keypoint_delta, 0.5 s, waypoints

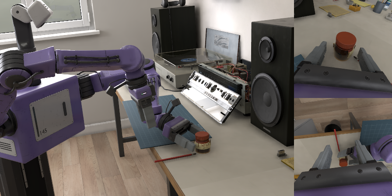R -31 413 1062, 17 99 3, -31 2 95, 62. L 136 520 1100, 74 33 -59, -63 0 -78, 84. Camera 551, -2 30 95, 100 8 0

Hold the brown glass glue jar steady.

R500500500 L515509488
